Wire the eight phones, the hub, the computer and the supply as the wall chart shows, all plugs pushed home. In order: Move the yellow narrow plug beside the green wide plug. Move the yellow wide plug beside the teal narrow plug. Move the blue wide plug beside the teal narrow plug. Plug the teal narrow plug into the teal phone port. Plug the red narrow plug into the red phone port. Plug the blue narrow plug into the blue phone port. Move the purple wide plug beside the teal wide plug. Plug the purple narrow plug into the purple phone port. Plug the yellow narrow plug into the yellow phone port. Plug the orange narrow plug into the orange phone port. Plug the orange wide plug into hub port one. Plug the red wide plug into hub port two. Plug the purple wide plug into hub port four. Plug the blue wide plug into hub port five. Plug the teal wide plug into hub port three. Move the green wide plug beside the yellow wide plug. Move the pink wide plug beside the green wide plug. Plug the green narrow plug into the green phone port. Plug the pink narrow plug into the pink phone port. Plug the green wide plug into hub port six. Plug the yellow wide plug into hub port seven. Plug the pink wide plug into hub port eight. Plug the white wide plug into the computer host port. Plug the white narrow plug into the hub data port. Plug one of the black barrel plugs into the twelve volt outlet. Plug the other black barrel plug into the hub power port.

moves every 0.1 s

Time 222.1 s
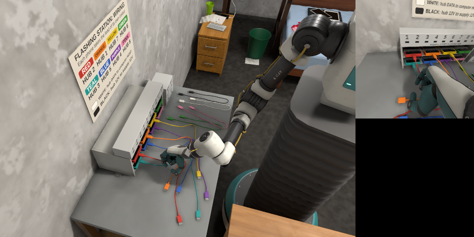C550 R490727372469586460425504566011t517529607i518565608m506543574r490541566l478539560e576690433

R507519501499473500500
R506517501499477500500
R504512500499483500500
R503508500499489500500
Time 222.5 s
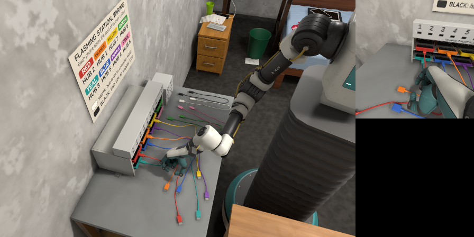C550 R492734372482586451409505541011t517529607i518565608m506543574r490541566l479539560e576687445

R502503499499494500500
R501500500
hold
hold
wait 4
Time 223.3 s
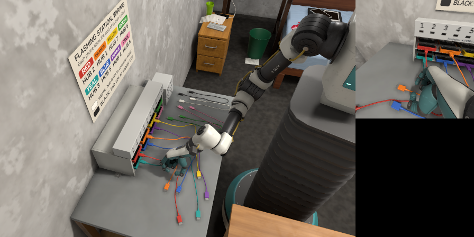C550 R492735372484585450408505538011t517529607i518565608m506543574r490541566l479539560e576686447

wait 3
R500499498
R500500498
hold
hold
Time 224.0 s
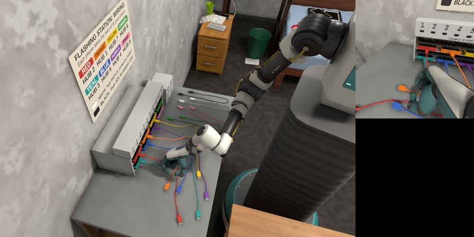C550 R492735371484585450408505538011t517529607i518565608m506543574r490541566l478539560e576687447

hold
R498505495
R495512489501500499500
R493516487
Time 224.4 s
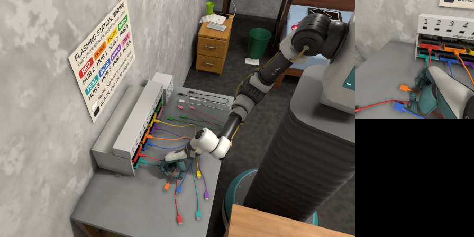C550 R491738369485586451408506538011t517529607i518565608m506543574r490541566l479539560e576688443

R494517487
R496515492
R499511496
R500505499
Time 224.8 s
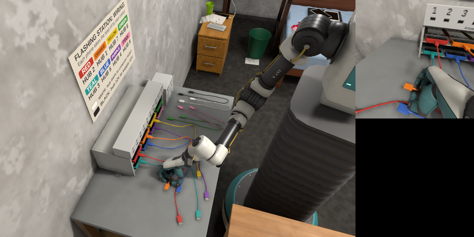C550 R489744366485586451408505538011t517529607i518565607m506543574r490541566l478539560e576689436

hold
hold
hold
Rt500505500i500496501
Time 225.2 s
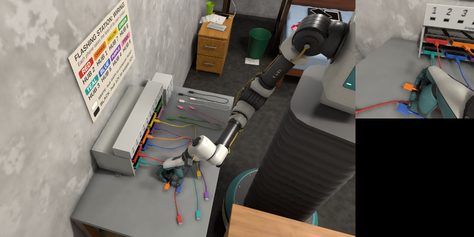C550 R489744366485586451408505538010t518529607i518565607m506543574r490541566l479539560e576689436

hold
R502501499i500495501
R502501499500500500500t500502500i501495500
Ri501495500
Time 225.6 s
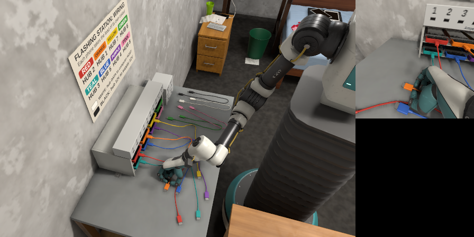C550 R489744366485586451408505538003t518533607i518559608m506543574r490541566l479539560e576689436

Rt500502500i501495500
Rt501506497i501493497m500500499r500500499l500500499
Rt501514492i502486492m500500497r500500497l501500497
Rt503521487i504481487
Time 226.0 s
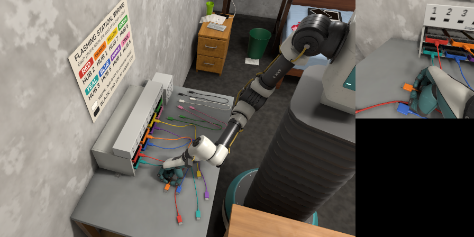C550 R489744366485586451408505538003t518533607i520558609m506543572r490541564l479539558e576689436

Rm500500497r500500497l501501497
Ri503480486m500500497r500500497
Rm500500497r500500497l500500498
R502501501m500500497r500500497l500500498
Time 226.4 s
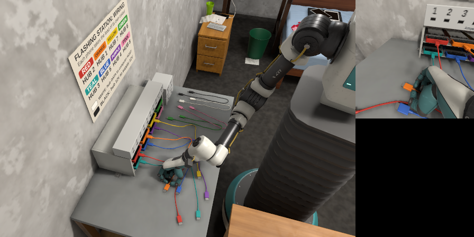C550 R489744366484586451408505538002t518533607i518557608m507543568r490540560l479540555e576689436

hold
Rt502521486m500500497r500501497l500501498
hold
Rm500500497l500501498
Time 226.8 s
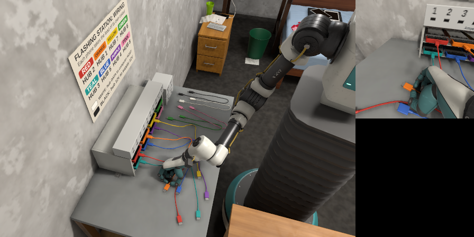C550 R489744366484586451408505538002t519533607i518557608m507543565r490541558l479541553e576689436

Rm500501498r499501498
hold
hold
R502498500
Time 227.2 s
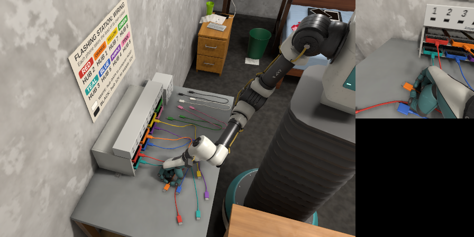C550 R489744366485586451408505538003t519533607i518557608m507544563r490542556l478541551e576689436

R502494500
R501488500t501517489i503485490m500501499r500501500
R501484500t500513493i502489494
R501485500t498499503i499500503m500499511r500498510l501498508
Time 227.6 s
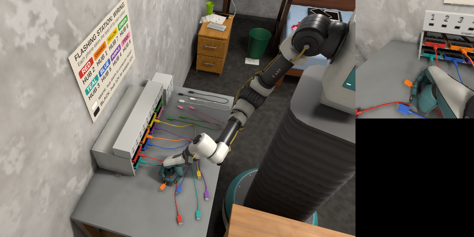C550 R489740366485586451408505538000t519541604i520550605m507545563r490542557l478541552e576689438

R501490500t498502502i499499502
R501495499t499503501i500498501
Rt500503498r500500502
Rt502509494i502491495m500500499r500500499l500500499
R501499500t501507495i501495496
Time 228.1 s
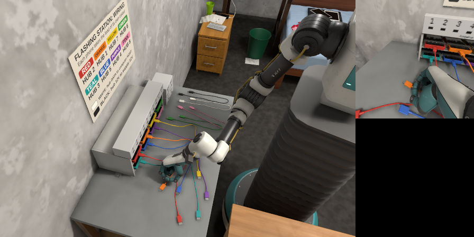C550 R489738366485586451408505538000t518540606i519550608m507543573r490540565l479539559e575688438

Rt501499499i500504499m499500500l500499500
Rt500490501i499513500m499500502r500500501l500500501
Rt499488501i498514501
Rt499490501m500500501
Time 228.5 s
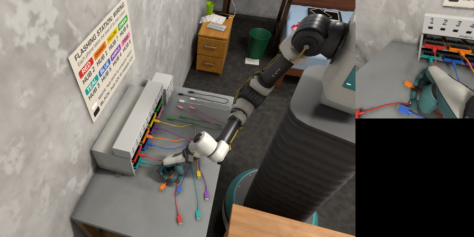C550 R489738366485586451408505538008t517531607i518563608m506543574r490540566l478539559e575688438

hold
Rt501499500
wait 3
Rt499500500
hold
hold
R499500499500503500500
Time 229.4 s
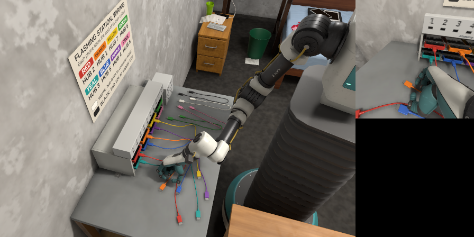C550 R489738366485586451408505538011t517528607i517566608m506543574r490540566l478539559e575688438

R498502499501506500500
R497503498501508500500
R495504498502510499500
R495506499502510499500
